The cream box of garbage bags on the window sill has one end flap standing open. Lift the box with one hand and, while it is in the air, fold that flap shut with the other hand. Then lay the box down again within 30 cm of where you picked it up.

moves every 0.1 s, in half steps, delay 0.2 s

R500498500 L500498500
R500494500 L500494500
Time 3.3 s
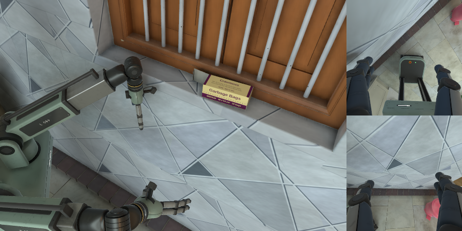C546 R498714366551558563584482448126t500425646i512574647m488574647e443686332 L466715462500600500523500403126t500575645i512426647m488426647e444664457

R500484500e500486500 L500484500e499484503
R500468500e500470500 L500468500e501470502
R500450500e500452500 L500450500e500452500
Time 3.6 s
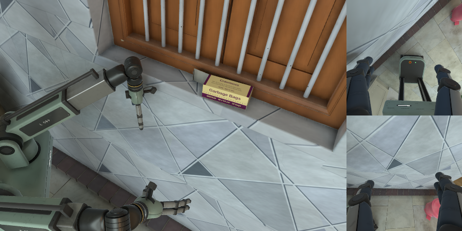C546 R498714366551558563584482448126t500425646i512574647m488574647e443686332 L466715462500600500523500403126t500575645i512426647m488426647e444664457

R498438501e500442500 L500438500e502442499
R498436501e500440500 L500438500e500440500
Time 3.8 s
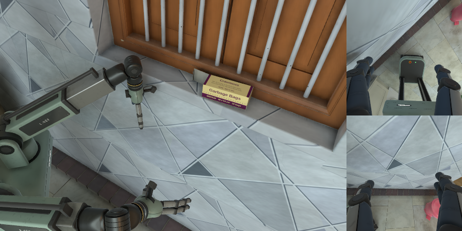C546 R498712366551559563584482448126t500425646i512574647m488574647e444684332 L466713462500600500523500403126t500575645i512426647m488426647e444663457

R500438500e500442500 L500440500e500440500
R501442502e500444500 L498442501e500444500
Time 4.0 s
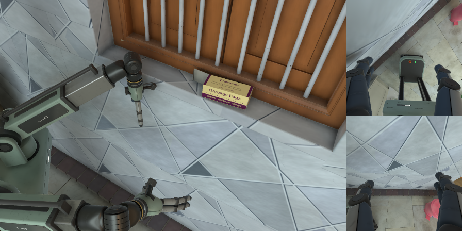C546 R498708366551559563584482448126t500425646i512574647m488574647e444680332 L466708462500600500523500403126t500575645i512426647m488426647e444658457

R501444502e500444500 L498442501e500444500
R500440500e500442500 L498440501e500442500
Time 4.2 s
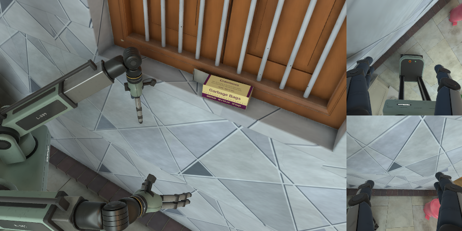C546 R498703366551559563584482448126t500425646i512574647m488574647e443675332 L466704462500600500523500403126t500575645i512426647m488426647e444654457

R500440500e500440500 L500440500e500440500
R500436500e500438500 L500436500e500438500
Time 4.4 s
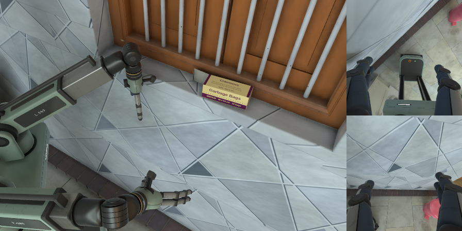C546 R498698366551559563584482448126t500425646i512574647m488574647e444671332 L466699462500600500523500403126t500575645i512426647m488426647e444649457

R500442500e500444500 L500442500e502444499
R500444500e500446500 L500444500e500446500
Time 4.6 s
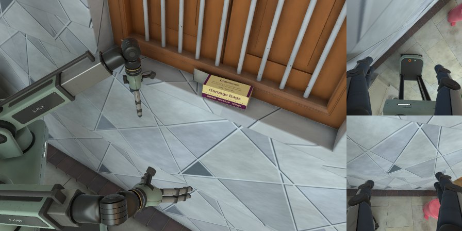C546 R498694366551559563584482448126t500425646i512574647m488574647e444666332 L466695462500600500523500403126t500575645i512426647m488426647e444644457

R498452501e500452500 L500452500e500454500
R500464500e498462501 L501464502e501464502
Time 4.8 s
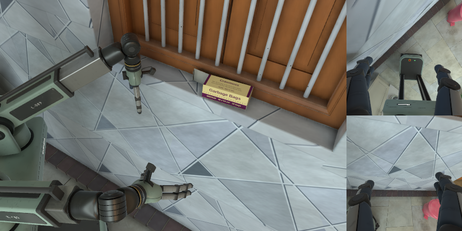C546 R498689366551559563584482448126t500425646i512574647m488574647e444661332 L466690462500600500523500403126t500575645i512426647m488426647e444640457

hold
hold
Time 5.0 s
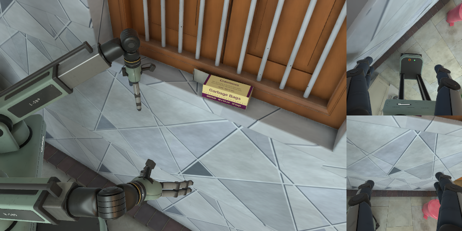C546 R498685366551559563584482448126t500425646i512574647m488574647e444657332 L466686462500600500523500403126t500575645i512426647m488426647e444636457

L500498500
hold
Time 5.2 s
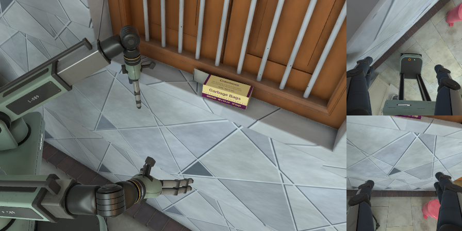C546 R498683366551558563584482448126t500425646i512574647m488574647e444655332 L466684462500600500523500403126t500575645i512426647m488426647e444634457

hold
R496492502t500510500i500490500m500490500 L502490490503502496500t500490500i500511500m500511500
R493484504498498501500t500512500i500488500m500488500 L507482478502504492500t500488500i500512500m500512500
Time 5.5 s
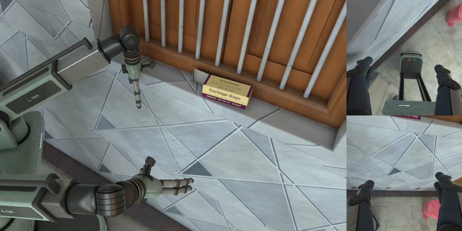C546 R498683366551558563584482448126t500425646i512574647m488574647e444655332 L466684462500600500523500403126t500575645i512426647m488426647e444633457

R489470508498496501500t500511499i500489499m500489499 L513468461507508483500t500489500i500511500m500511500
R485458510498494501500t500505500i500502500m500502500 L522458448507512476500t500492499i500511499m500511499
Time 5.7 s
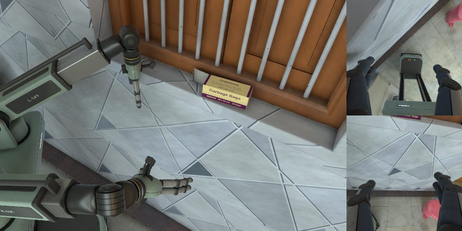C546 R498683366551559563584482448120t500431646i512568647m488568647e443655332 L466683461501600501522500403119t500569646i512433647m488433647e444633457

R480444513498494501500t500506502i500495501m500495501 L534446436511516469500t500493500i500511500m500511500
R474434516496492502500t500499500i500496500m500496500 L546440433511520465500t500494500i500504500m500504500
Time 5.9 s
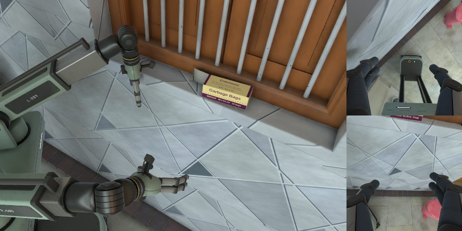C546 R497680366550559563584482449106t500438646i512561647m488561647e443653333 L467681458505600502520501402106t500563646i512439647m488439647e443632454

R469422519496490502500t500500499i500497499m500497499 L560436438512526464500t500494500i500505500m500505500
R466416521496490505500t500501499i500499499m500499499 L571436446512528464500t500498500i500501500m500501500
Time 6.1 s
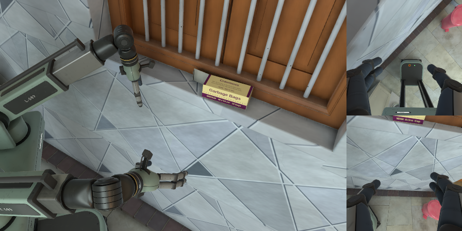C546 R495676367549560564585482451104t500440647i512561647m488561647e443650333 L470677454514599505516502401095t500558646i512446647m488446647e440629449

R464412522496490505500t500513501i500491501m500491501 L585436459513532466500t500495501i500509500m500509500
R465412523496490505500t500501500i500499500m500499500 L595438470514532467500t500499500i500502500m500502500
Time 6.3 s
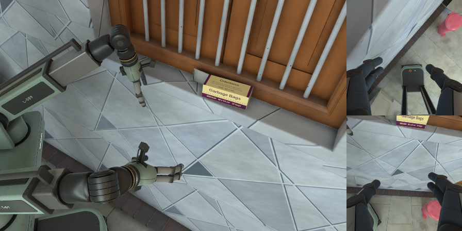C546 R493670369547561564587482453103t500439646i512559647m488559647e442645334 L475672449524597507510504401090t500555646i512448647m488448647e439626444

R465410523496490502500t500510501i500491501m500491501 L608440481516534471500t500499500i500502500m500502500
R464410526496490502500t500495499i500504499m500504499 L615440491515534474500t500485499i500510500m500510500
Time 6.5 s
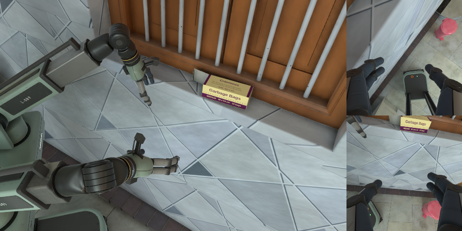C546 R490664370545562564588483456092t500445647i512555647m488555647e441639335 L482667445533594508502508400085t500553646i512451647m488451647e440623440

R464412526496490502500 L620444499516536475500t500498500i500499500m500499500
R463412529497490504500i500505499m500505499 L624448506517536477500
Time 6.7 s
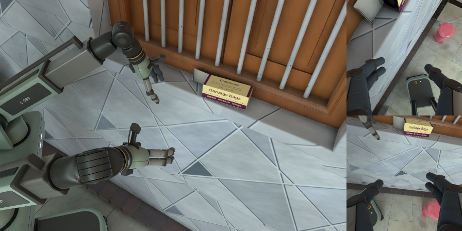C546 R487657372543563565589483458088t500447647i512553647m488553647e441633336 L490663444541591509494512401084t500553646i512452647m488452647e443621438

R463414529497492504500 L625452513516536475500m500494500
R463414533497492504500 L627458513516536475500
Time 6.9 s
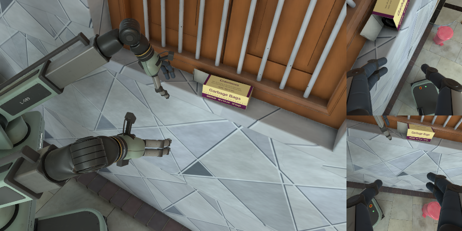C546 R484650374541564565590483461097t500442646i512557647m488557647e440627337 L500658444547588508485517403075t500547646i512454647m488454647e449618438

R466420534 L626466514514534472500
R470428537498494501500 L623474514513534470500i500499500
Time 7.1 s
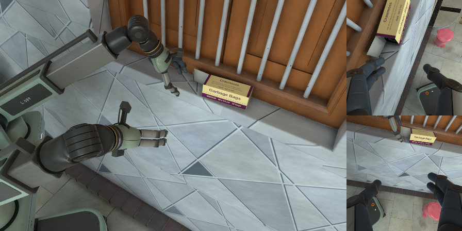C546 R482644376539565566591483463099t500441646i512557646m488557646e439621339 L510655445553585507477523405082t500551646i512451647m488451647e455616439

R475444538 L611484513511530469500
R481458540 L597492512510528472500
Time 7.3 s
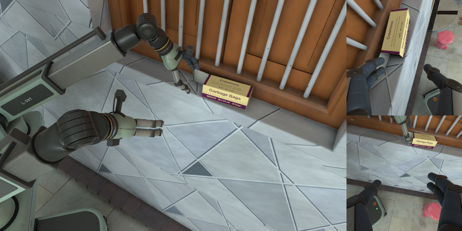C546 R479637379537566566592484464099t500441646i512558646m488558646e438615341 L520652446559580505470528409083t500551646i512451647m488450647e461615441

R488476536 L573498509506520477500
R493488529 L552500504503514480500
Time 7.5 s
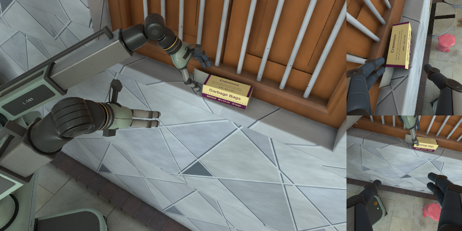C546 R477633382536566566592484465099t500441646i512558646m488558646e437611343 L529651447566575503465534413083t500551646i512450647m488450647e466616443

R498496517 L529500503502508487500
L514500501
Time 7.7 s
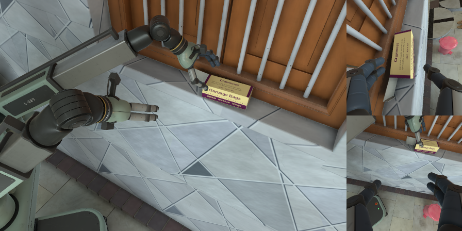C546 R476631385536566566592484466099t500441646i512558646m488558646e436608345 L535650447570571500462537415083t500551646i512450647m488450647e469618445

hold
hold
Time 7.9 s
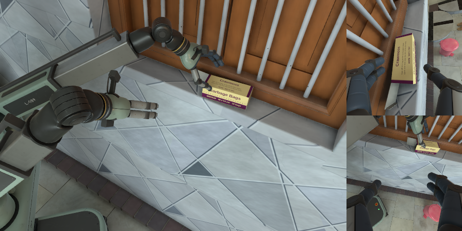C546 R476631386536566566592484466099t500441646i512558646m488558646e436608347 L537651447573569499461539416083t500551646i512450647m488450647e471619446

hold
L505506504497500499500
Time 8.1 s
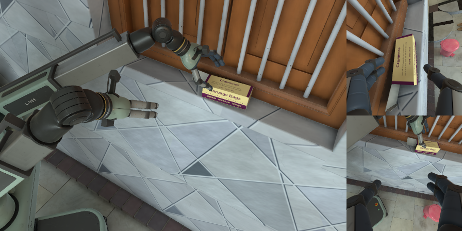C546 R476631386536566566593484466099t500441646i512558646m488558646e436608347 L538651447573568499461540417083t500551646i512450647m488450647e471620446

L511514508
L523532513496502500500
L532550513496502500500
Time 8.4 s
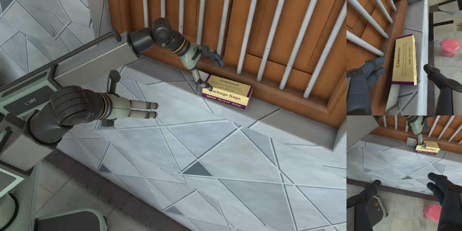C546 R476631386536566566593484466099t500441646i512558646m488558646e436608347 L538651448573568499461540417083t500551646i512450647m488450647e471620446

L535562511494502501500
L535568506494500501500
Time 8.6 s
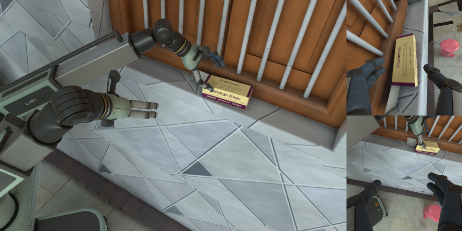C546 R476631386536566566593484466099t500441646i512558646m488558646e436608347 L539653448573568498461539416083t500551646i512450647m488450647e472622447

L529564503494500501500
L522554499496500500500
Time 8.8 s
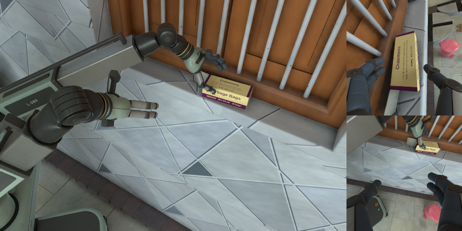C546 R476631386536566566592484466099t500441646i512558646m488558646e436608347 L542657449573568496461538416083t500551646i512450647m488450647e475626449

L515542499
L510532497497500499500
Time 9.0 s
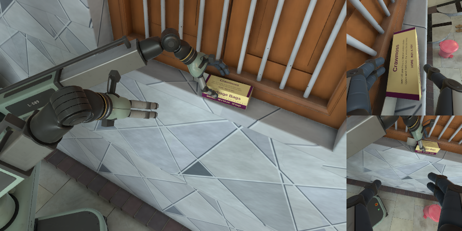C546 R476631386536566566592484466099t500441646i512558646m488558646e436608347 L545663450573568495461536415083t500551646i512450647m488450647e477630450

L505520497
hold
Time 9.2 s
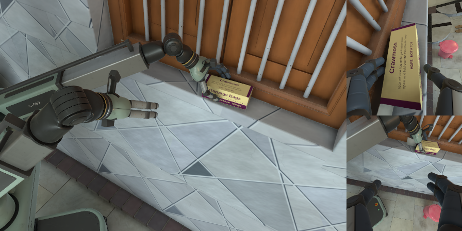C546 R476631386536566566592484466099t500441646i512558646m488558646e436608347 L546667449573568494461535415083t500551646i512450647m488450647e478633450

hold
Lt500495500i500505500m500504500
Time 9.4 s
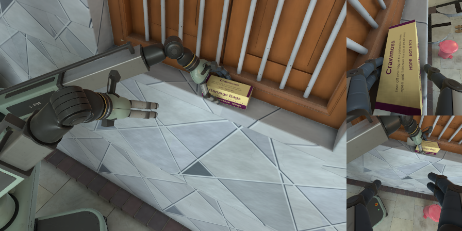C546 R476631386536566566593484466099t500441646i512558646m488558646e436608347 L547669449573568494461535415083t500551646i512450647m488450647e479635450

hold
Lm500505500
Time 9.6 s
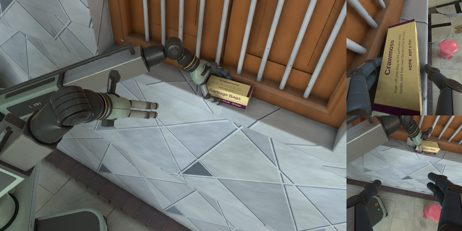C546 R476631386536566566593484466099t500441646i512558646m488558646e436608347 L547669449573568494461534415083t500551646i512450647m488450647e479636450

Li500499500m500505500
Lm500505500
